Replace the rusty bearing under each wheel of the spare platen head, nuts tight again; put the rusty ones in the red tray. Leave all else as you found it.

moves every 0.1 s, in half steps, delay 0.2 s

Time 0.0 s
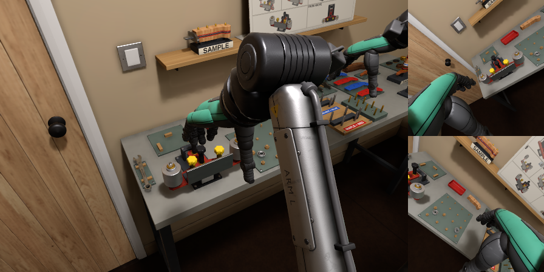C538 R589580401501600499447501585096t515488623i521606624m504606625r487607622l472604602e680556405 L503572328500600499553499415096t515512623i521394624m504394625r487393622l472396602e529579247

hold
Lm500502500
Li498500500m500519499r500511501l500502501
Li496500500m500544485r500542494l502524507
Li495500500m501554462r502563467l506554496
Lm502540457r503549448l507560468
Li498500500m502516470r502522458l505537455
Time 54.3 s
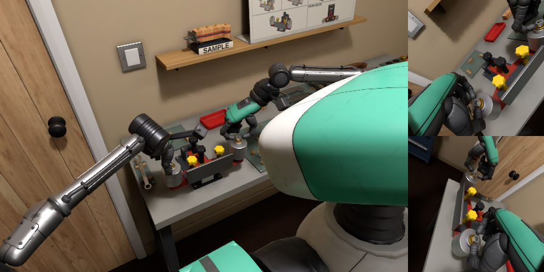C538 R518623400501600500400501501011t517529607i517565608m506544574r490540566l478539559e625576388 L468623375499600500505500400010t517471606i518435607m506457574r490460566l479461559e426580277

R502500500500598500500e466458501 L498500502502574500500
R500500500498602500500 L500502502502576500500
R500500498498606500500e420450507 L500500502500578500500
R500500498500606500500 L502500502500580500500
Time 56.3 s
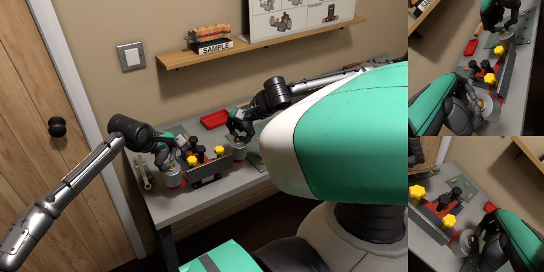C538 R519623400501600500434501575002t518534606i519558608m506544567r490540560l479540554e620567387 L468623375500600499480499402001t518465605i518441608m506456570r490459563l478461557e425582275

R498500498500406500500 L503500496500396502500t501493497m500500498l500500499
R498500498500406500500m500501498r499501499l500501499 L503500496500396502500i502509495
R498500498500404500500 L502500498500394500500t500491496i502510495r500499499l500500499e538468596
R498500498500402500500 L504500499498392500500e548458595
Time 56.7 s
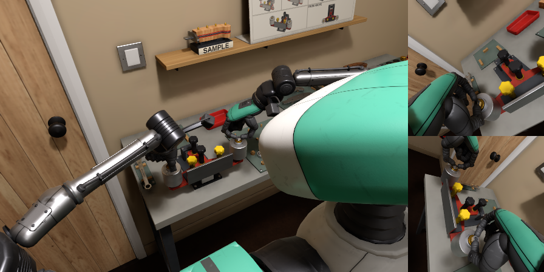C538 R518623401501600500400501507002t518534606i519558608m506544564r490541557l479541552e624575388 L468623374501600500561500421001t518465606i518442608m506456568r490459560l479460555e429574290

R498500498500404500500t501511494i502488493r500501499 L506500499498396502500t501492496i502509495m500500499e561440587
R500500498500436500500t501504498i501495498 L504500501498430502500t501497498i501504498r500501500e547448553
R500500498500474500500t500499500i499501500r500499500 L502500500498470502500t501501500i500500499m500500501
R502500498500494500500i498502500r500499501 Li499499500m500500501e509486505
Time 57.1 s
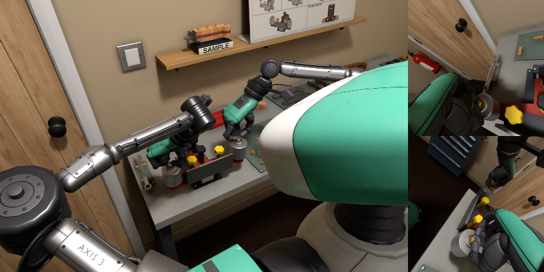C538 R518623400500600500415500448002t518534606i520558608m506545563r490542557l478542551e616579392 L468623374501600501597499477001t517466606i519442608m506456567r490458560l479460554e437567303

Rt500498500i499503500 Lt500503501i499498500
Rt501497501i500503500 Lt500504501i500497500
Rt500495500i499505500m500499502r500500501l500499501 Lt500505501i500494500m500500501r500500501l500500501
Rt500497500m500499505r500498503l501498503 Lt500502500m500500503r500500502l500500502
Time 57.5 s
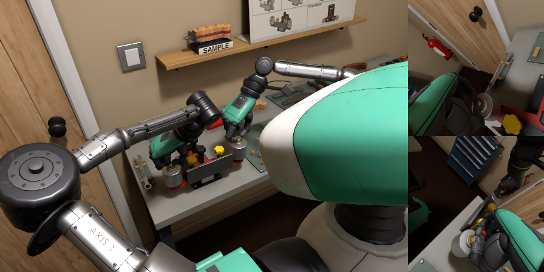C538 R518623400500600500422500438005t517533606i519560608m506545563r490541557l478542551e613580393 L468623374500600500599500490004t518468606i518440608m506456567r490459560l479460554e440562306

Rm500498507r500499506l501497504 Lm500500505r500500503
R500500500500514500500m500499507l501499505 L500498500500520500500m500500505r500499503l500500502
R500500500500540500500i500500499m500500506 L498498500500562500500r500500502
R500498498500560500500r500500502l500500503e545484484 L496498499502594500500r500500502l500500502e456516421
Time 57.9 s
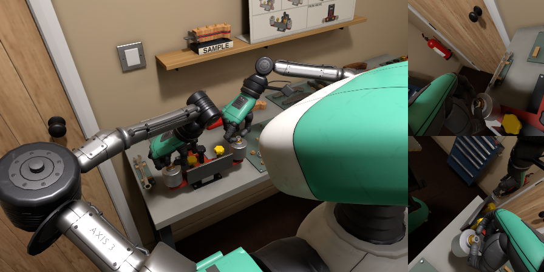C538 R518623400500600500422500438010t517529606i518564608m506543568r490540560l479540554e613580393 L468623374500600500599500490010t518471606i518435608m506457571r490459562l478460556e440562306

R501498496500568502500r500500502 L496498497502606500500m500500501
R502498498502570502500r500500502l500500502 L498500498502610500500r500500502
R502500500500570500500m500500501r500500502 L500502502502610500500l500500501e466542409
R502498502500568500500e520472485 L497500504502608500500r500501501
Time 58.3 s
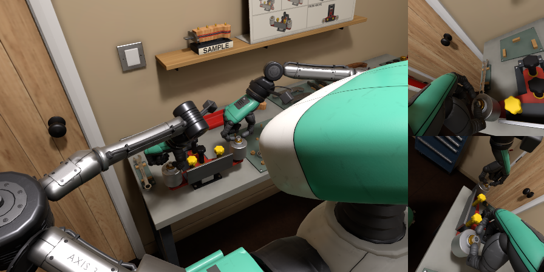C538 R518623400500600500404500472010t517529606i518564607m506543573r490540564l479539558e621578390 L468622374500600500577500436010t518471606i518435608m506457574r490459564l478460558e432566292

R502500500500564502500 L498500502502604500500l501501501
R500498498500562502500 L500498502502600500500l501501501
R502500498498562500500e493474495 L500500502502596498500
R502498500500562500500 L499498504502596498500
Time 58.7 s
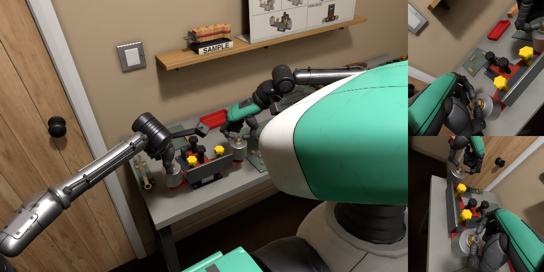C538 R519623400500600500404500527010t517529606i518564607m506543574r490540566l479539560e626572387 L468623374499600499500499400010t518471606i518435608m506457574r490460566l479461559e426575275

R500500500500564500500 L499500504500600500500
R500500498500568502500 L500500502500606500500
R500500498498570502500e457468504 L502500502500608498500
R500500498498570500500t500502500i500498500 L504500501500608498500t500498500i500503499
